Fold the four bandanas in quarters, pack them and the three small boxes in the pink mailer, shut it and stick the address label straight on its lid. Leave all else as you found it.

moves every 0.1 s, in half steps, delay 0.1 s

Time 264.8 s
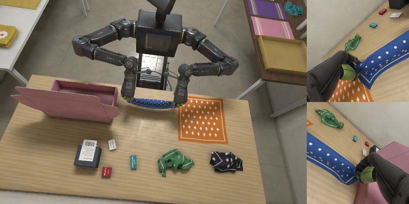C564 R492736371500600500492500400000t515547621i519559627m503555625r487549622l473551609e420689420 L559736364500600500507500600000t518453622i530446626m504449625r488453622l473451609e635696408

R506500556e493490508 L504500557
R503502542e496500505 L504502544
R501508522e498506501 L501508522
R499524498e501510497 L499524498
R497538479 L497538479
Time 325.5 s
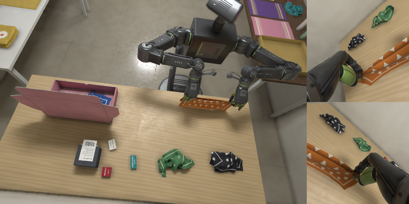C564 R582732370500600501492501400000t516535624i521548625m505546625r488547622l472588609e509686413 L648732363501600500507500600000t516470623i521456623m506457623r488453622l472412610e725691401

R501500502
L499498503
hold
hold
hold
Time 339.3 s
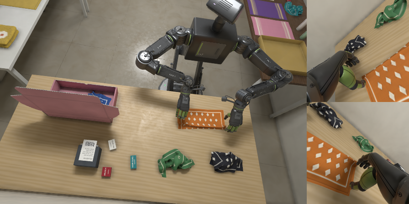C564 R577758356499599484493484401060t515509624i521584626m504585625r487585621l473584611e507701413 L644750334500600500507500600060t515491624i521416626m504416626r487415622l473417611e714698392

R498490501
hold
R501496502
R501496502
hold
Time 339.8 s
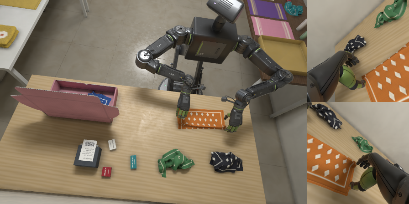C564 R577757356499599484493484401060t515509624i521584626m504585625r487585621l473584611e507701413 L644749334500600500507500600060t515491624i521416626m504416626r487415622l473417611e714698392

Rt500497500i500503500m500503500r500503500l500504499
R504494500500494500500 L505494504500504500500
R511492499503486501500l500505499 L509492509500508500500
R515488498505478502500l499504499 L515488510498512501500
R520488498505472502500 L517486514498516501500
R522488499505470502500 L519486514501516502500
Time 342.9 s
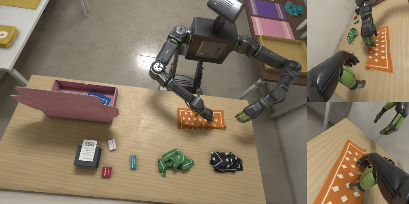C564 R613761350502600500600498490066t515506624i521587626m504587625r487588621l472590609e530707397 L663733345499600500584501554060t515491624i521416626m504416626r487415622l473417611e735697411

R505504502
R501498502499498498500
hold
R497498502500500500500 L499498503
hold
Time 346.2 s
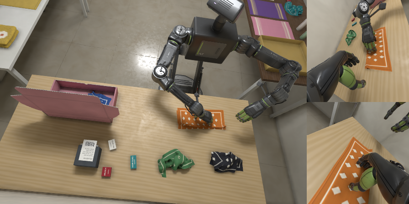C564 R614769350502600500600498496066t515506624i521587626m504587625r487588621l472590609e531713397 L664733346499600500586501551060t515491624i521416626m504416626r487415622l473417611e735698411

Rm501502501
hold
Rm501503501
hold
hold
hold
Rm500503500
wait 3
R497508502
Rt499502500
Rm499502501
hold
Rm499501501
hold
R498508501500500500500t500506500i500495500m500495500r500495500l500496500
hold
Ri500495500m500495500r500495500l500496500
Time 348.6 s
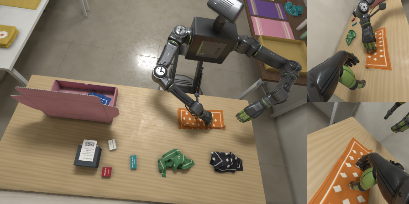C564 R614769350502600499600498496054t515511624i521580625m504580625r487577621l472580609e531713397 L664733346499600500586501551060t515491624i521416626m504416626r487415622l473417611e735698411

Rt500501500i500495500m500495500r500495500l500495500
Ri500495500m500495500r500495500l500495500
R496510505i500495500m500495500r500495500l500495500
Ri500495500m500495500r500495500l500495500
R495508503i500495500m500495500r500495500l501495500
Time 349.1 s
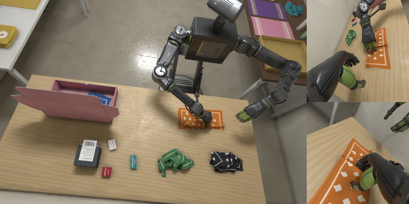C564 R614769350502600499600498496048t514511624i521576625m504572625r487570621l472572609e531713397 L664733346499600500586501551060t515491624i521416626m504416626r487415622l473417611e735698411

Ri500495500m500495500r500495500l501495500
Ri500494500m500495500r500495500l500495500
R495510503i500494500m500495500r500495500l500495500
Ri500494500m500495500r500495500l500495500
R495510503i500494500m500495500r500495500l500495500
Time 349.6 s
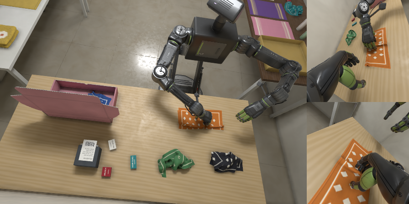C564 R614769350503600499600497496041t514511624i521571626m504564625r487562621l472564609e531713397 L664733346499600500586501551060t515491624i521416626m504416626r487415622l473417611e735698411

Ri500494500m500495500r500495500l500495500
Ri500493500m500495500r500495500l500495500
R495510503i500493500m500495500r500495500l500494500
Ri500497499m500495500r500495500l500494500
R495510503501500502500m500494500r500495500l500494500
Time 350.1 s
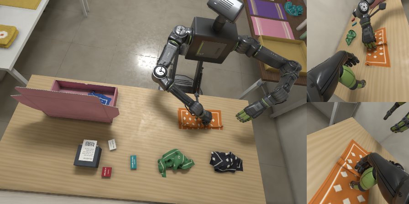C564 R614769350503600499600497496034t515512624i521564626m504558626r487555622l472556609e531713397 L664733346499600500586501551060t515491624i521416626m504416626r487415622l473417611e735698411

Rm500494499r500495500l501494500
Rm500495500r500495500
Ri500501500m500495500
Rt500505500m500497500r500501500l500501500
Rt501512500i500499500m500500499r500504500l500505500
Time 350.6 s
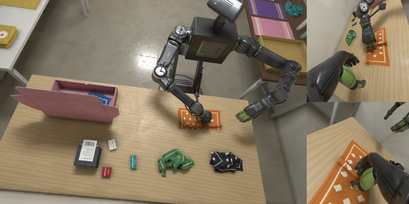C564 R614769350502600500600498496029t515512624i521563625m504550625r487548622l473549610e531713397 L664733346499600500586501551060t515491624i521416626m504416626r487415622l473417611e735698411

Rt501517499i500496500m500499499
Rt501517498i500495499m500498499r500501500l500502500
Rt501514498i500494499m500496499r500499500l500499500
Rt501510498i500495499m500496499r500497500l500497500
R497508504t501507499
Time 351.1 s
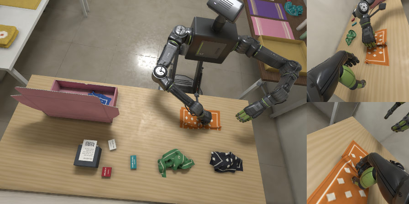C564 R613769350502600500600498496009t515528623i521557624m504547624r487550622l473552610e531713397 L664733346499600500586501551060t515491624i521416626m504416626r487415622l473417611e735698411

Rt501506500i500497500m501497500r500497500l500497500
Ri500497500
Rt500506499i500496499
R497510504t500507499i500495499
hold
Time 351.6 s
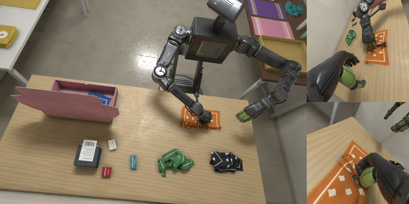C564 R614769350502600499600498496004t516531623i521554624m504546625r487547622l472549610e531713397 L664733346499600500586501551060t515491624i521416626m504416626r487415622l473417611e735698411

hold
Rt500507498
hold
R497508504
Ri500497499
hold
hold
R496510505
hold
hold
hold
R497508504
hold
hold
R496510505
hold
hold
hold
R497508504
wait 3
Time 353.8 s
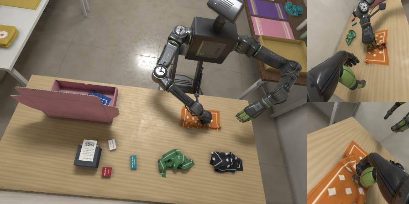C564 R614769350502600499600498496002t516532623i521553624m505546625r487547622l472549610e531713397 L664733346499600500586501551060t515491624i521416626m504416626r487415622l473417611e735698411

R496498505t500513497i499494498m500497498
R496486505t501519494i499491496m500495497
R497468504501502502500i499490497
R499454503t501518493i500490496
R500450504501502502500
R500450504501502502500t501519493i499489495
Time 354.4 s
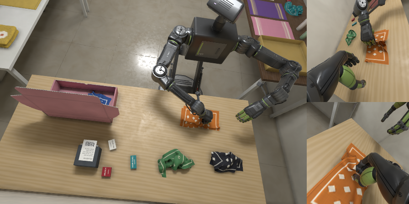C564 R613762351501600500600499495001t516534623i521552625m503548626r487547622l472549610e531709397 L664733346499600500586501551060t515491624i521416626m504416626r487415622l473417611e735697411

R499450503
R499452503500502500500e499470498 Le499500498
R499452503
R499450503i500489496
R498450505
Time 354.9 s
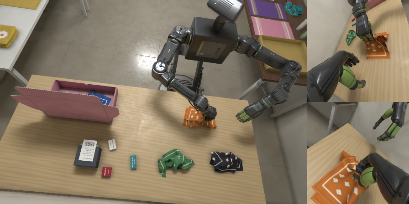C564 R613750351500600500600500493000t516535623i520552625m503548626r487547622l472549610e530702397 L664733346499600500586501551060t515491624i521416626m504416626r487415622l473417611e735697411

R498452505
R498452505500502500500
R500452504
R498452505e504472500
R498452505e504474500
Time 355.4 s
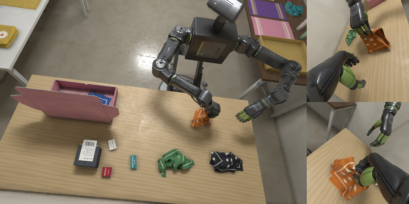C564 R613738352500600500600500493000t516534623i521552625m503548626r487547622l472549610e530697397 L664733346499600500586501551060t515491624i521416626m504416626r487415622l473417611e735697411

R499460503e504482500
R499474503e504488500
hold
hold
hold
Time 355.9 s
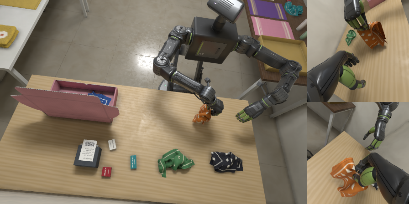C564 R613730352500600500600500493000t516534623i522552625m503548626r487547622l472549610e531692397 L664733346499600500586501551060t515491624i521416626m504416626r487415622l473417611e735697411

hold
hold
hold
R497496504
hold
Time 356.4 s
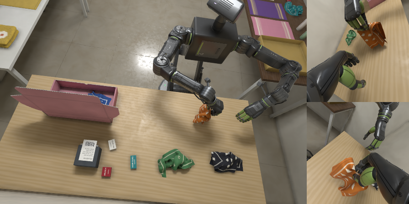C564 R613730352500600500600500493000t516534623i522552625m503548626r487547622l472549610e531692397 L664733346499600500586501551060t515491624i521416626m504416626r487415622l473417611e735697411

R497498502
hold
hold
hold
hold
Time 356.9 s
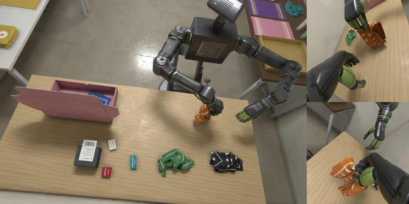C564 R613730352500600501600500493000t516534623i522552625m503548626r487547622l472549610e531692397 L664733346499600500586501551060t515491624i521416626m504416626r487415622l473417611e735697411

hold
hold
hold
hold
hold
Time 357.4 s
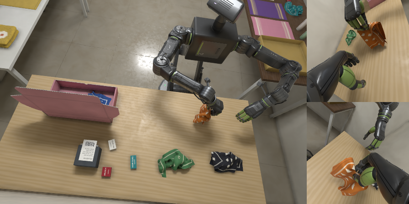C564 R613730352500600501600500493000t516534623i522552625m503548626r487547622l472549610e531692397 L664733346499600500586501551060t515491624i521416626m504416626r487415622l473417611e735697411

hold
R493484504
R490468506500502500500
R483452507
R479442507
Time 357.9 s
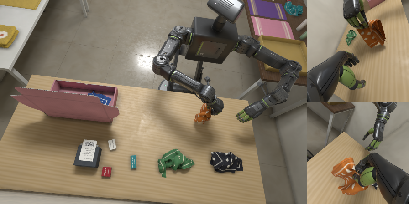C564 R612726353500600501600500492000t516534623i522552625m503548626r487547622l472549610e530690398 L664733346499600500586501551060t515491624i521416626m504416626r487415622l473417611e735697411

R476438506
R478442505e496470509
R482452505
R489468504
R493482504
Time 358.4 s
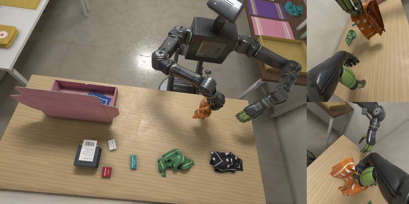C564 R607712354500600500600500492000t516534623i522552625m503548626r487547622l472549610e528684400 L664733346499600500586501551060t515491624i521416626m504416626r487415622l473417611e735697411

hold
hold
hold
hold
B500497500
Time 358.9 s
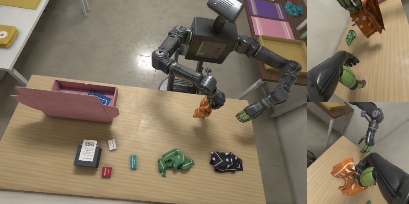C564 R606710354500600501600500492000t516534623i522552625m503548626r487547622l472549610e528683400 L664733346499600500586501551060t515491624i521416626m504416626r487415622l473417611e735697411

B500491500
R497498502499500498500 B500485500
R492498502 B500480500
B500475500
B500469500
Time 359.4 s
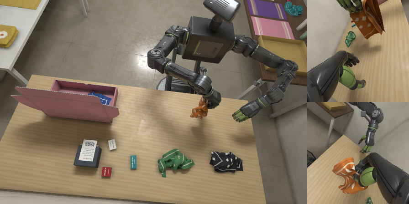C564 R599710354500600500600500492000t516534623i522552625m503548626r487547622l472549610e522683401 L657733346499600500586501551060t515491624i521416626m504416626r487415622l473417611e729697411

B500464500
B500460500
B500456499
B500450499
B500447500
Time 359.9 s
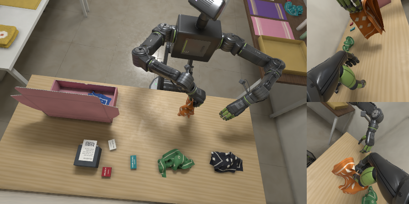C564 R578710356500600500600500492000t516534623i522552625m503548626r487547622l472549610e501683403 L635733348499600500586501551060t515491624i521416626m504416626r487415622l473417611e709697413

B500443500
B500439500
B500436500
B500434500
B500432499
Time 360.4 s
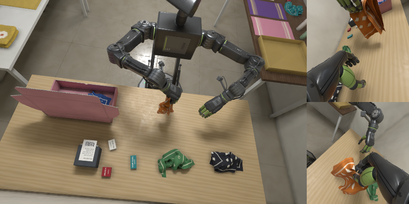C564 R544710359500600500600500492000t516534623i522552625m503548626r487547622l472549610e469683405 L602733351499600500586501551060t515491624i521416626m504416626r487415622l473417611e677697416

B500430499
B500429500
B500428500
B500428500
B500428500
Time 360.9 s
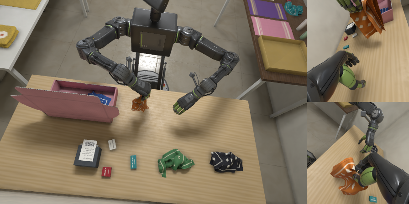C564 R501710363500600500600500492000t516534623i522552625m503548626r487547622l472549610e423683410 L558733355499600500586501551060t515491624i521416626m504416626r487415622l473417611e630697420

B500427500
B500429499
B500430499
B500431500
B500433500
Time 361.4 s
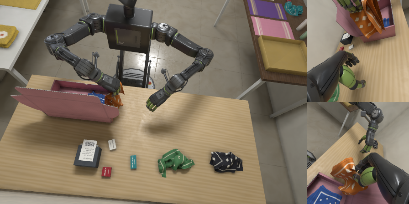C564 R462710366500600500600500492000t516534623i522552625m503548626r487547622l472549610e384683413 L519733358499600500586501551060t515491624i521416626m504416626r487415622l473417611e591697423

B500437500
B500439500
B500442500
B500447499
B500451499
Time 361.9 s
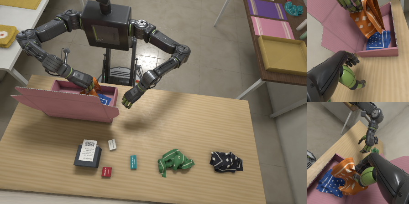C564 R428710369500600500600500491000t516534623i522552625m503548626r487547622l472549610e351683416 L486733361499600500586501551060t515491624i521416626m504416626r487415622l473417611e558697426

B500455500
B500459500
B500464500
B500469500
B500475500
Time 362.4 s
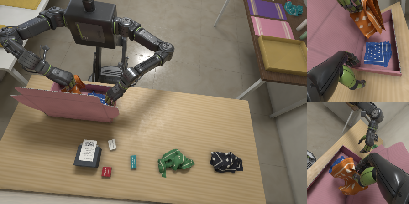C564 R407710371501600500600499491000t516534623i522552625m503548626r487547622l472549610e329683418 L464733363500600500586501551060t515491624i521416626m504416626r487415622l473417611e536697428

B500480500
B500486500
B500491500
hold
hold
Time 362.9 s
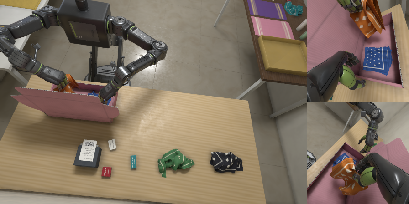C564 R400710372501600500600500491000t516534623i522552625m503548626r487547622l472549610e322683419 L457733364500600500586501551060t515491624i521416626m504416626r487415622l473417611e529697428

hold
hold
hold
hold
hold
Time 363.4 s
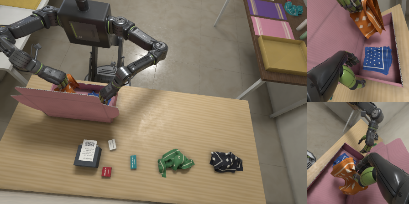C564 R401710372500600500600500491000t516534623i522552625m503548626r487547622l472549610e322683419 L458733364499600500586501551060t515491624i521416626m504416626r487415622l473417611e530697428

hold
hold
hold
R482498501
R464500502
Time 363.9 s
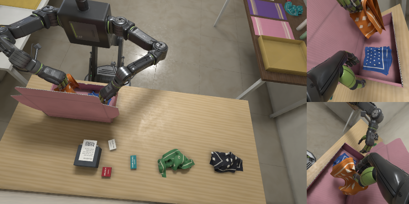C564 R399710372500600500600500491000t516534623i522552625m503548626r487547622l472549610e322683419 L458733364499600500586501551060t515491624i521416626m504416626r487415622l473417611e530697428

R450504500
R443506500
R445510501500498500500
R453514501
R463518503501498502500
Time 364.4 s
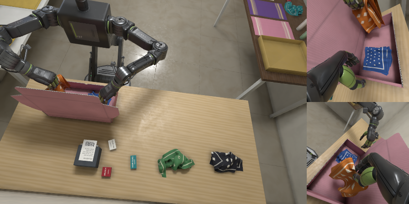C564 R386713371501600500600499492000t516534623i522552625m503548626r487547622l472549610e314687423 L458733364499600500586501550060t515491624i521416626m504416626r487415622l473417611e530697428

R471524502e482508512
R475534500
R476540502
R479552503
R485556502
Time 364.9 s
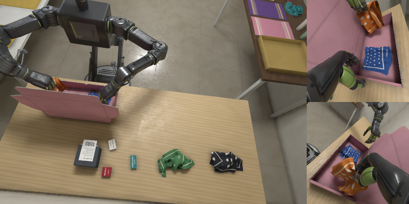C564 R380722371500600500600500493000t516534623i522552625m503548626r487547622l472549610e310691425 L458733364499600500586501551060t515491624i521416626m504416626r487415622l473417611e530697428

R492546502
R497532504
R499516503
hold
hold
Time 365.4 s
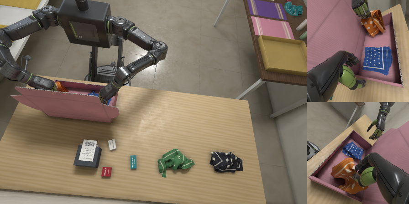C564 R378732371500600500600500493000t516534623i522552625m503548626r487547622l472549610e307697427 L458733364499600500586501551060t515491624i521416626m504416626r487415622l473417611e530697428

hold
hold
hold
hold
hold
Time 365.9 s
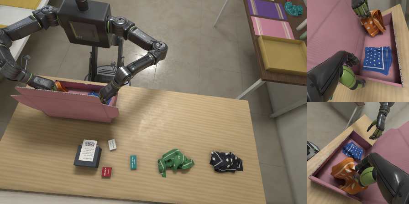C564 R378732371500600500600500493000t516534623i522552625m503548626r487547622l472549610e307697427 L458733364499600500586501551060t515491624i521416626m504416626r487415622l473417611e530697428

hold
hold
hold
R497480504
R497458502
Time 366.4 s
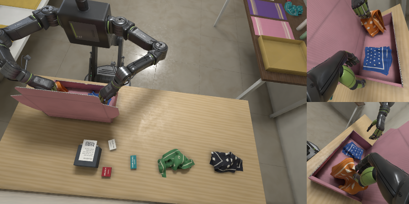C564 R378731371500600500600500493000t516534623i522552625m503548626r487547622l472549610e307697427 L458733364499600500586501551060t515491624i521416626m504416626r487415622l473417611e530697428

R495442503e506468499
R493436504
R489438504
R486450503
R479464503500502500500
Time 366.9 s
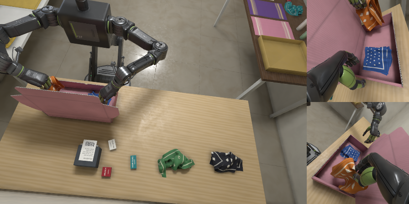C564 R376715372500600500600500493000t516534623i522552625m503548626r487547622l472549610e308689427 L458733364499600500586501550060t515491624i521416626m504416626r487415622l473417611e530697428

R471474505
R456484506
R442488507
R436490508e476500523
R438494507e477496524
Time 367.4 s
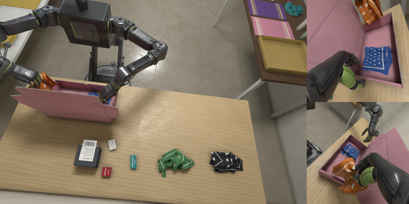C564 R363711372500600500600500492000t516534623i522552625m503548626r487547622l472549610e303688431 L458733364499600500586501551060t515491624i521416626m504416626r487415622l473417611e530697428

R444508506
R451522507
R460540506
R468552504
R481556503
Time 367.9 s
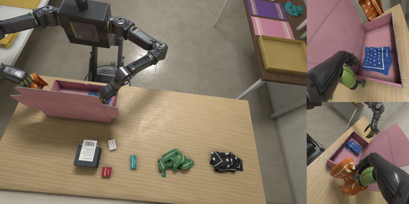C564 R351717373500600500600500492000t516534623i522552625m503548626r487547622l472549610e298691436 L458733364499600500586501551060t515491624i521416626m504416626r487415622l473417611e530697428

R497554502
R508556502
R514556501
R518550499e500516500
R523542501e503512496
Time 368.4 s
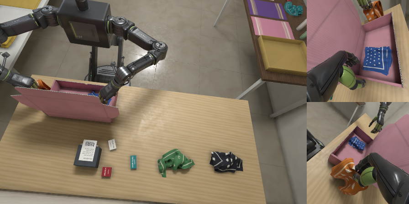C564 R352733373500600500600500492000t516534623i522552625m503548626r487547622l472549610e296699438 L458733364499600500586501551060t515491624i521416626m504416626r487415622l473417611e530697428

R534534499e509512488
R545528498e516510480
R554524498e520508478
R558518497e521506477
R558518497
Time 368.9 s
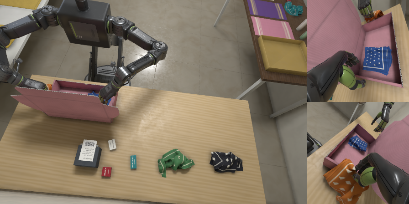C564 R365743372500600500600500492000t516534623i522552625m503548626r487547622l472549610e300702433 L458733364499600500586501551060t515491624i521416626m504416626r487415622l473417611e530698428

R555518497498500501500
R554518498
R554518498
R551520497
R549524498
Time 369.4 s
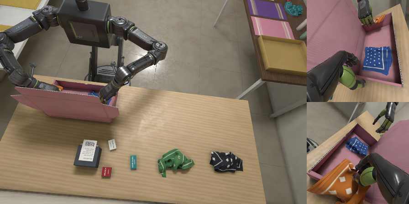C564 R380748371499600500600501492000t516534623i522552625m503548626r487547622l472549610e307704426 L458733364499600500586501551060t515491624i521416626m504416626r487415622l473417611e529698428

R547528499e529508477
R545530498e528510480
R546530497e527512483
R546532497e530514481
R545534498e530516483
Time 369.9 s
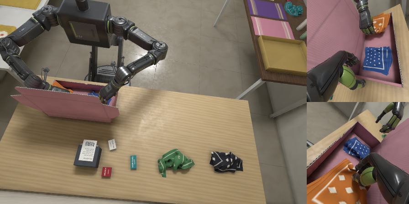C564 R393758370499600500600501492000t516534623i522552625m503548626r487547622l472549610e315707421 L458733364499600500586501550060t515491624i521416626m504416626r487415622l473417611e530697428

R543528499e530512483
R534524499
R522518502
R510504501
hold
